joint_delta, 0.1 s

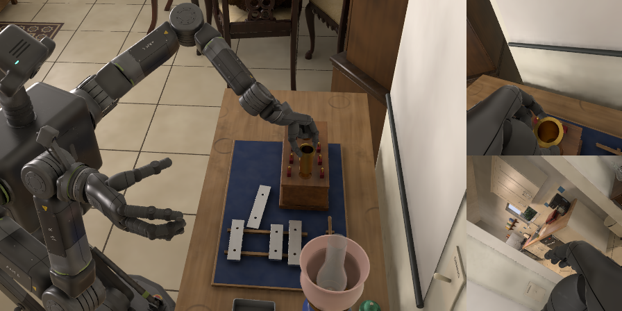R joints 75 6 -10 114 8 -97 106, 544 -139 628, 75 67 1, 67 -74 -8, 96, tips 15 -12 123, 21 106 124, 4 106 125, -13 107 122, -28 104 102. L joints -43 117 29 101 57 -53 123, 547 465 224, 40 -18 -90, -42 -91 0, 26, tips 14 -18 124, 15 -73 125, 7 -45 63, -10 -43 56, -22 -42 51. Torso joints 302. Base. Camera 932 -575 1233, -38 62 -68, 87 48 -5

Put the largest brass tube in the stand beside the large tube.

R500500501501501500500500 L476501500499475513526485t500488498i501512498m500500500r500501501l500500500 B500500500
